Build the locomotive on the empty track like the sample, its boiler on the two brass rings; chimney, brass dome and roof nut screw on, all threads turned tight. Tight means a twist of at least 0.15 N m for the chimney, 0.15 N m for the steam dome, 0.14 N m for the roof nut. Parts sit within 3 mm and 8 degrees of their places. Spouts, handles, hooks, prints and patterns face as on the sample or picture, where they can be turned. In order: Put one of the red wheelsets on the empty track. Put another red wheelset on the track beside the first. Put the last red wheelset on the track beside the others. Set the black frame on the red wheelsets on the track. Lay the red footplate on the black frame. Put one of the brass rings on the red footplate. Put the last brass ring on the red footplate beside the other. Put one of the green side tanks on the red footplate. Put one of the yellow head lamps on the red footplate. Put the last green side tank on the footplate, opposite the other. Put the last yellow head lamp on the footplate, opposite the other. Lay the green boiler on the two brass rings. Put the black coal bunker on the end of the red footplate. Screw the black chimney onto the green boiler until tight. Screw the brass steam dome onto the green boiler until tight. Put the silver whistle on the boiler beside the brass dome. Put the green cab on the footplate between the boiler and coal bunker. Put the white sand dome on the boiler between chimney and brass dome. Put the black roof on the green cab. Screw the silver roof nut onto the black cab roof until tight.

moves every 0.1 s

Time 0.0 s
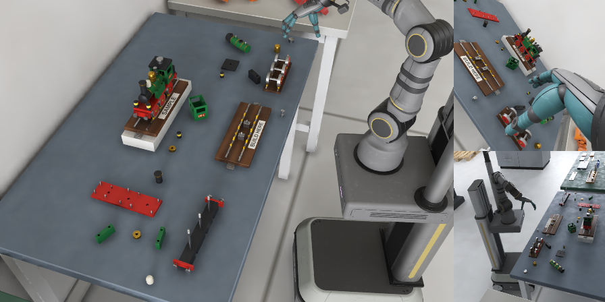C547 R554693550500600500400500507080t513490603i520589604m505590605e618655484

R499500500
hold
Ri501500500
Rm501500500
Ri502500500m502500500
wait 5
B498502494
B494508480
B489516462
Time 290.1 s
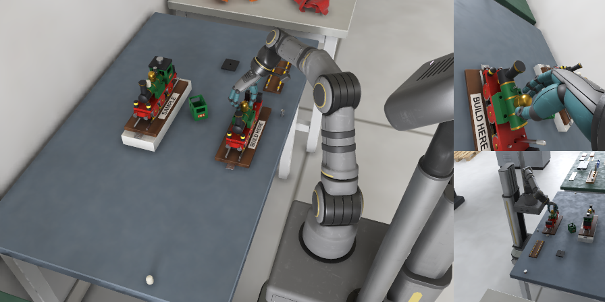C547 R511728511500600501408501460028t513519605i521560606m506560605e558667452

R500501499499427500500
R501500500499433500500
R501500500499442500500
R501499500500458500500
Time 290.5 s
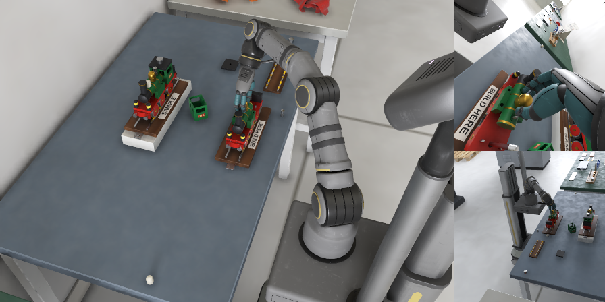C547 R511728511500600500453500412028t513519605i521560606m506560605e551681465

hold
R500499499500489499500
hold
hold
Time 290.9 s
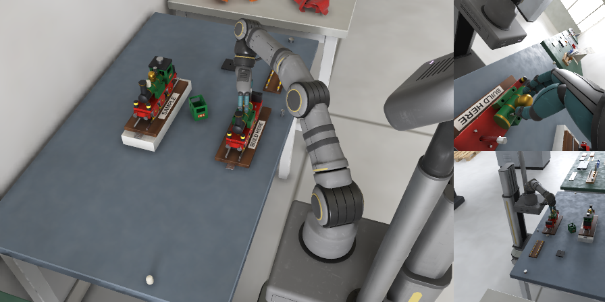C547 R511728511500600500481500402028t513519605i521560606m506560605e547685467

hold
R499499500500502500500t500505500i499495500m500496500
R499499501500503500500t500507500i499493500m500495500
R499499501500503500500i500493500m500495500
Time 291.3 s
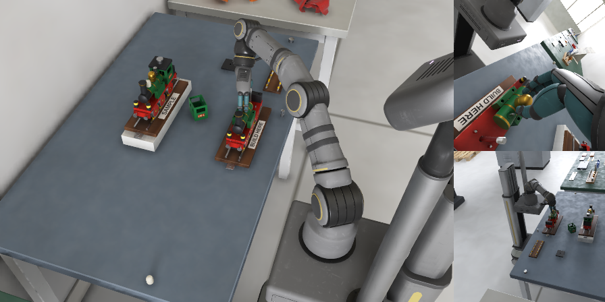C547 R511728511501600500479500402022t513522605i520556606m506557605e547685467

R500499500500503500500t500501499i500494499m500495500
R500500500500504500500t500507498m500498499
R500500500500504500500t501517495i499491497m499494497
R500500500500504500500t503526490i498488495m499490495
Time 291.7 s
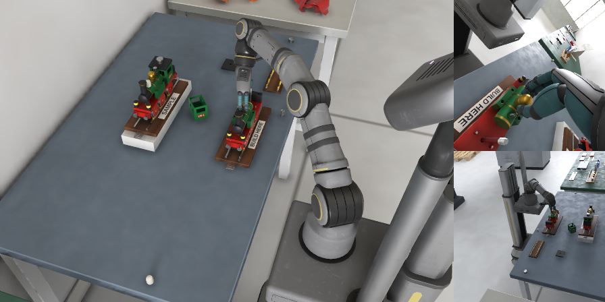C547 R511728511501600500476500403018t512523605i521553606m505554605e548685467

R499499500500507500500t504529489i497486495m499488495
R499500500500522500500t503521493i498490497m500491497
R499500500500540500500t503522492i498489496m500491496
R499500499501555500500t502519494i498490497m500492497
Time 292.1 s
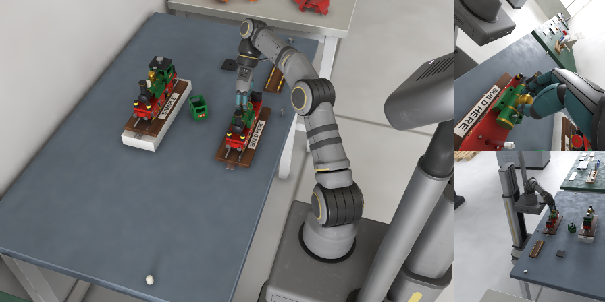C547 R511728511501600500458500409015t512525605i521553605m505554605e551681465

R500500499500562500500t502518494
R499500500500565501500i498491497m500493497
R500500500500565501500
R500501501500565500500t503517494
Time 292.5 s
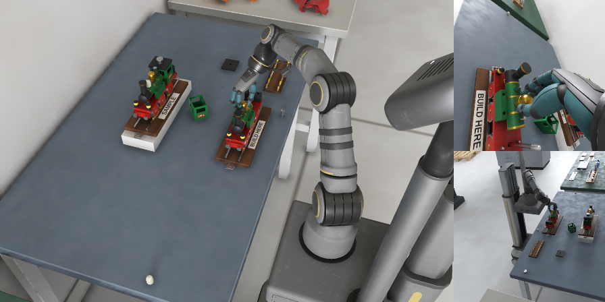C547 R510728511500600500410500457016t512525605i521552605m505554605e559667453

R500501501500565500500i498492497
R500501501500565500500
R500501501501563500500t502519494i498490497m500492497
R500501501501554500500
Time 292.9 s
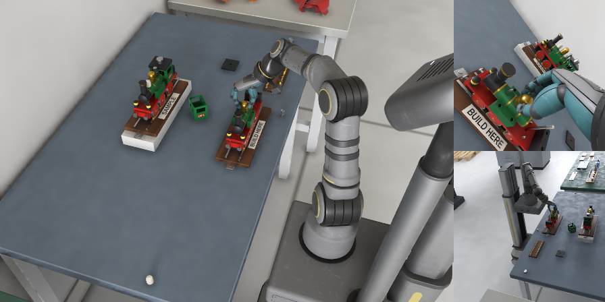C547 R511728511501600500403501526016t513525604i520553605m505554605e559659436

R500500501501543501500
R500500501500534501500t505522492i497489496m499491497
R500500501500529500500t506523492i497489496
R500500502500528500500t506525490i497488495m499489495
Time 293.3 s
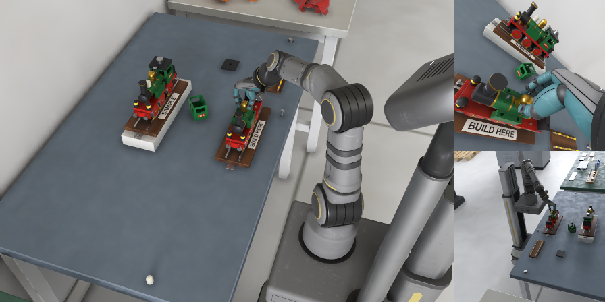C547 R511728511500600500423500564015t510525604i520552605m505554605e559656427

R500501502500526500500
R500500502501519500500t507524491
hold
hold
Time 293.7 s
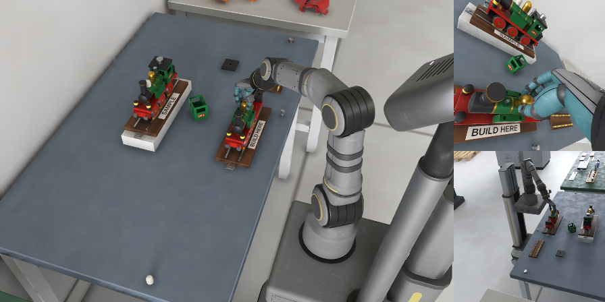C547 R511728511500600500440500580015t510525604i520552605m505554605e559656424

hold
hold
hold
R501500501499499500500t504512496i499494498m500495498
R501501501499496500500t501500500i500499500m500499500
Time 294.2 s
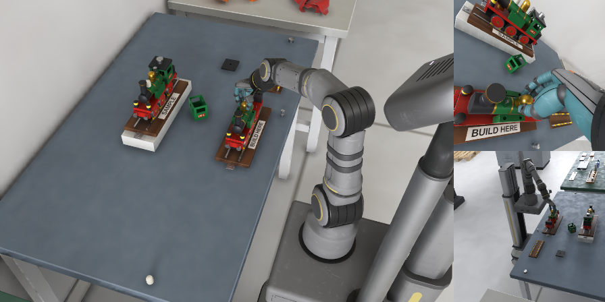C547 R511728511500600501441500580015t510525604i520552605m505554605e559656424

R501501501499484500500t500499500i500501500m500501500
R500501501500470500500t500499500i500502500m500502500
R500501500500452500500t500499500i499502500m500502500
R499500500500440500500t500498500i499502500m500503500
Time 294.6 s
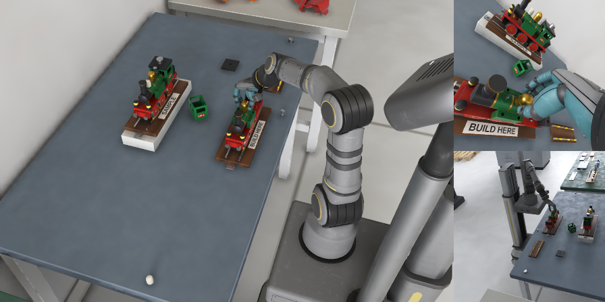C547 R511728511501600500422501563020t510523604i521556606m505557605e559656428

R499499500500438501500t501495500i499504499m500505500
R499499501500446501500t502496500e503515543
R499499501500463501500t502498500i500502500m501501500
R500500501500480501500
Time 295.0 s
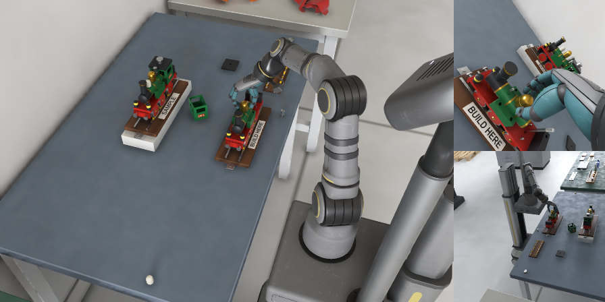C547 R511728511501600500400501507028t512519605i520559605m505561605e559660440

hold
hold
hold
hold
R499499500500501500500t500506500i500495500m500495500
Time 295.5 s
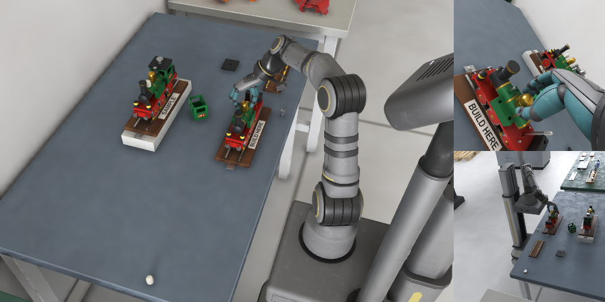C547 R511728511500600500400500500027t512519604i520559605m506560605e560661442

R499499500500502500500m500496500
R499499500500503500500i500495500m500496500
R499500500500504500500t501500500i500495500m500496500
R499500500500504500500t500499500i500499500m500496501
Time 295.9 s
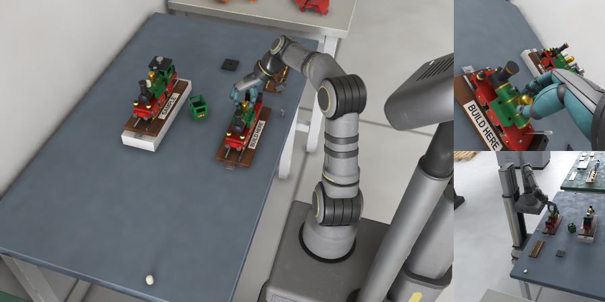C547 R511728511500600500400500504019t512522605i520554606m506555605e560661441

R499500500500504500500t501506499i500497499m500499500
R500500500500504500500t502517495i499493497m499495497
R500500500500504500500t503526491i498488496m499491495
R499500500500504500500t504528489i498487496m499489495
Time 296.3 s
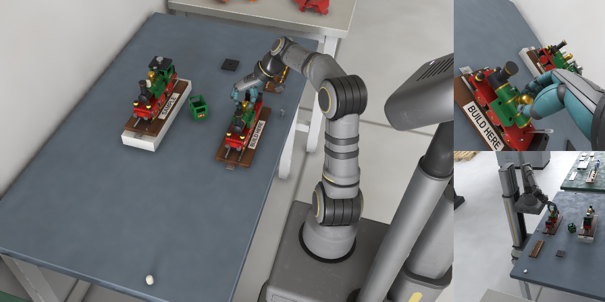C547 R511728511500600500400500508016t512525604i520553605m505554605e560660440

R499500500500504500500m500489495
Ri498487495
R499501500500505500500
R499501500500511500500t504526489
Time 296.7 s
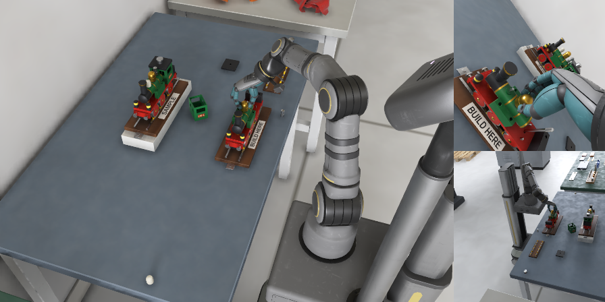C547 R511728511500600500401500511015t511525604i520552605m506554605e560660439

R499501500500518500500
R499501501500523500500t505525490i498489496
R499501501500525500500
R499501501500526500500t508524490
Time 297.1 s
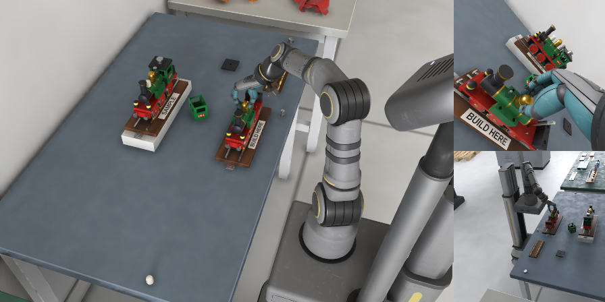C547 R511728511500600500406500535015t508526604i521551605m506555605e559658434

R499501501500525500500t509523491
R499501501500519500500
R499501501
Rt508523491
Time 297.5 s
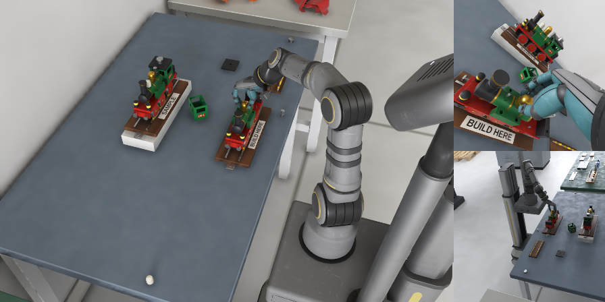C547 R511728511500600500415500553015t510525604i521551605m506554605e559657430

hold
hold
hold
R499501501500499500500t505512497i498495499m499494498
R499501501500497500500t499500500i500499500m500499500
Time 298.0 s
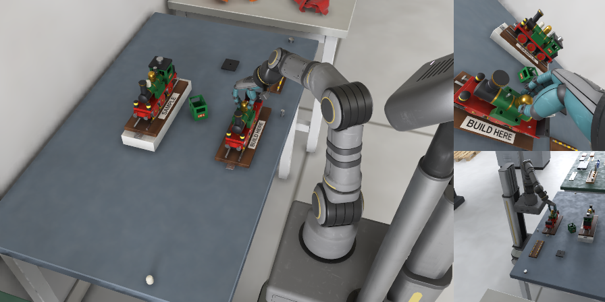C547 R511728511500600500415500553015t510525604i521552605m506554605e559657429

R500501501500490500500t500499500i500501500m500501500
R500501501500482500500t500499500i500502500m500502500
R500501501500472500500t501499500i500503500m500503500
R500500500500465500500t501498500i500503500m500503500
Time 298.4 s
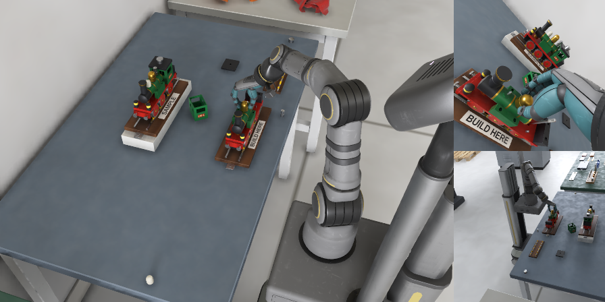C547 R511728511500600500406500534021t510522605i521554605m506557605e559658433

R500500500500464500500t502496500i500505500m500504500
R500499500500468500500t502496500i499504500m500502500
R500500500500479500500t502498500i499503500
hold
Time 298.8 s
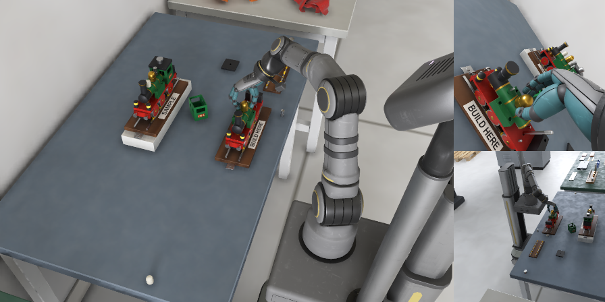C547 R511728511500600500400500503028t512518605i520559605m506560605e559660441

R499500500500496500500t501501500
Rm499500500
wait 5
R499499500
hold
hold
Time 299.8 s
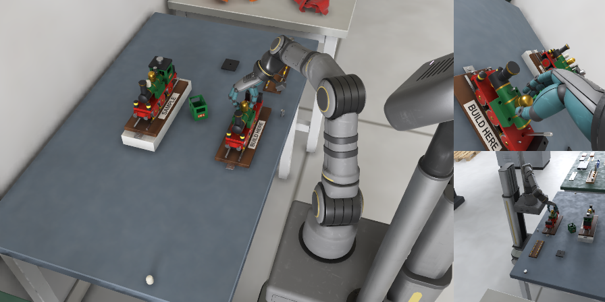C547 R510728511500600500400500501027t512519605i520559605m505560605e559661442

hold
R500500501499501500500t500503500i500497500m500498500
R500500501499502500500t500505500i500495500m500496500
R500500501500503500500t500505500m500496500
R499500500500503500500t501500500i500495500m500496500
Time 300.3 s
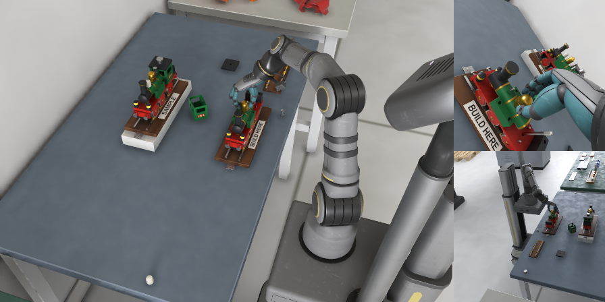C547 R511728511500600500400500503021t513522605i520555605m505557605e559661442

R499500500500503500500t500499500i500495500m500496500
R499500500500503500500m500496500
R500500500500504500500t500502500i500499500m501500500
R500500500500504500500t501513496i499496498m500497498
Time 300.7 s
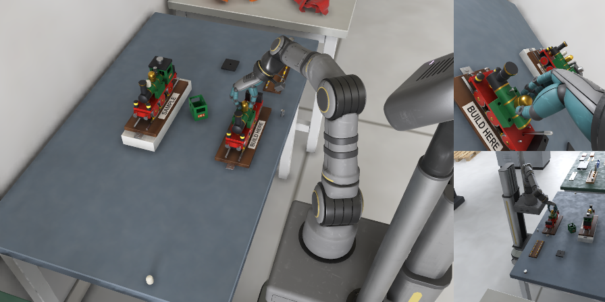C547 R510728511500600500400500506019t513521605i521552606m505554605e559660441

R500501500500504500500t502523492i498491496m500492496
R500501500500504500500t503527489i497487495m499488495
Rt503525490
R499500500500505499500i498487495
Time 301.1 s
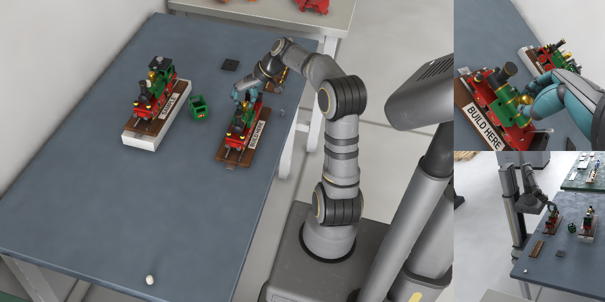C547 R511728511500600500401500510015t512525604i520552605m505553605e559660440

R499500501500511499500
R499501501500518500500
R499500501500523500500
R499500500500525500500
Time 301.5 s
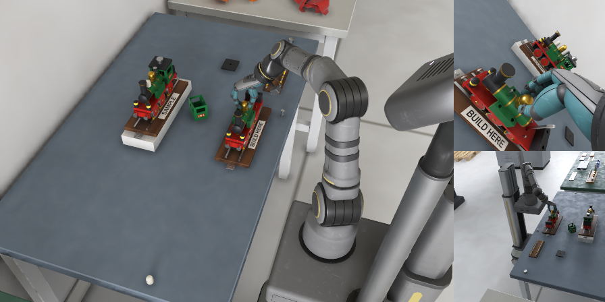C547 R511728511500600500403500525015t510525604i521551605m505553605e559659436

R499500501500526500500t506525491m500488495
R499500501500525500500
R499500501500519500500t508525490
hold
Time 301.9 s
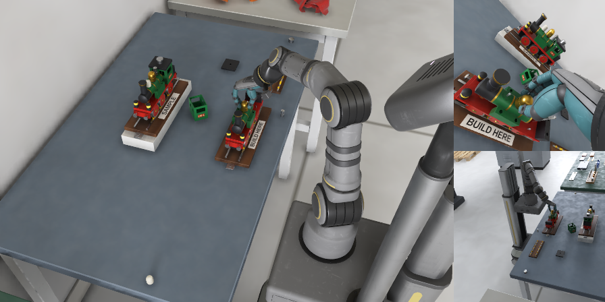C547 R510728511500600500412500548015t509525604i521550604m505554605e559657430

Rt509524491i497490497
hold
Rt509523491m499489495
Rt509522492
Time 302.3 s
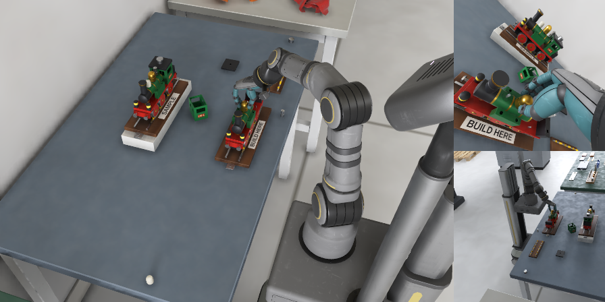C547 R510728511500600500415500553015t510524604i520551605m505553605e559657430

Rt505512497i499495498m500494498
R500501501500498500500t499500500i501500500m501500500
R500501501500493500500t500499500i500501500m500501500
R500500501500486500500t500499500i500502500m500502500
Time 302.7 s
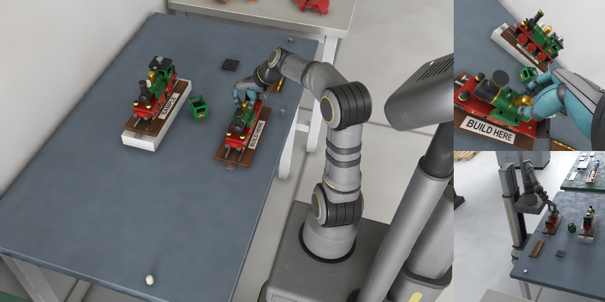C547 R510728511500600500414500551018t509522604i521552605m506555605e559657430

R500500500500477500500t500499500i499502500m500502500
R500500500500468500500t500498500i500502500m500503500
R499500500500464500500t501496500i499506500m500505500
R499500500500465500500t502497500m500503500
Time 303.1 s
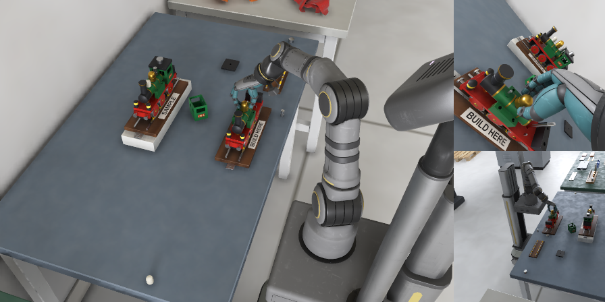C547 R511728511500600500403500524024t510520604i521555605m506558605e559659436

R499500500500473500500t502499500
R500500500500484500500t502500500
hold
hold
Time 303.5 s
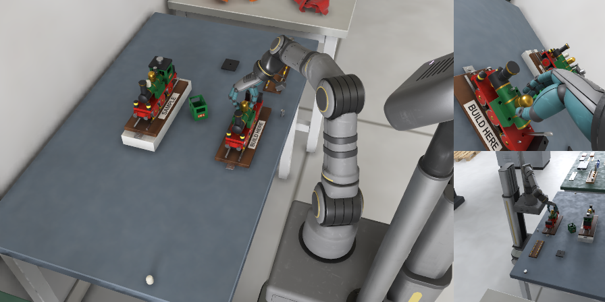C547 R511728511500600500400500501028t512519604i520559605m506560605e559661442

hold
hold
R500499500500501500500t500505500i500495500m500495500
R500499501500502500500
R500499501500503500500t500505500i500495500m500495500
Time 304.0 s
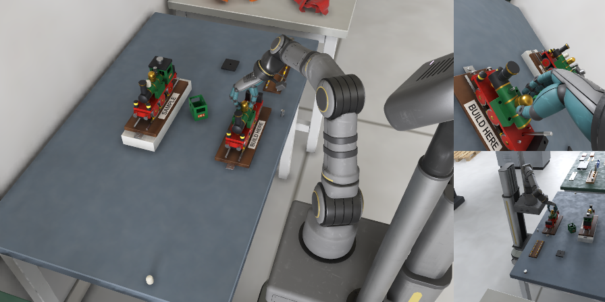C547 R511728511500600500400500502021t512522604i520555605m506556605e559661442

R499500500500504500500t500504500i500495500m500495500
R499500500500504500500t500501500i500499500m500499500
R499500500500504500500t501510497i499495498m499495498
R499500500500503500500t503521493i499491497m499491496
